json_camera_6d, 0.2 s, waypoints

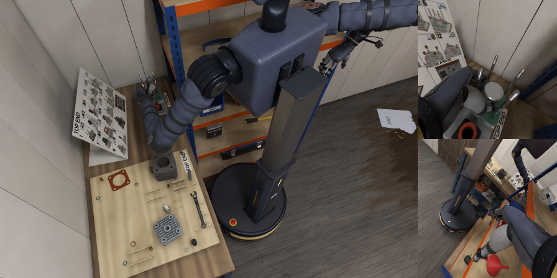R 597 -326 1262, 3 55 83, -87 42 -24, 96, tips 15 -12 123, 21 106 124, 4 106 125, -13 107 122, -28 104 102. L -319 -263 1425, 32 -24 92, 92 30 -24, 49, tips 15 -15 125, 20 -80 125, 4 -78 126, -12 -73 122, -28 -75 109. Base. Camera 1135, -4 -55 -83
{"right": {"position": [0.597, -0.326, 1.262], "rotation": [0.487, 0.717, -0.499, -0.873, 0.422, -0.245], "gripper": 0.096, "thumb": [0.015, -0.012, 0.123], "index": [0.021, 0.106, 0.124], "middle": [0.004, 0.106, 0.125], "ring": [-0.013, 0.107, 0.122], "little": [-0.028, 0.104, 0.102]}, "left": {"position": [-0.319, -0.263, 1.425], "rotation": [0.222, -0.922, -0.318, 0.922, 0.305, -0.239], "gripper": 0.049, "thumb": [0.015, -0.015, 0.125], "index": [0.020, -0.080, 0.125], "middle": [0.004, -0.078, 0.126], "ring": [-0.012, -0.073, 0.122], "little": [-0.028, -0.075, 0.109]}, "base": [0.000, 0.000, 0.000]}

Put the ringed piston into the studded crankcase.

{"right": {"position": [0.598, -0.326, 1.262], "rotation": [0.487, 0.717, -0.499, -0.873, 0.422, -0.245], "gripper": 0.096, "thumb": [0.015, -0.012, 0.123], "index": [0.021, 0.106, 0.124], "middle": [0.004, 0.106, 0.125], "ring": [-0.013, 0.107, 0.122], "little": [-0.028, 0.104, 0.102]}, "left": {"position": [-0.319, -0.259, 1.429], "rotation": [0.222, -0.922, -0.318, 0.922, 0.305, -0.239], "gripper": 0.033, "thumb": [0.016, -0.026, 0.123], "index": [0.020, -0.072, 0.125], "middle": [0.004, -0.076, 0.125], "ring": [-0.013, -0.074, 0.122], "little": [-0.028, -0.076, 0.109]}, "base": [0.000, 0.000, 0.000]}
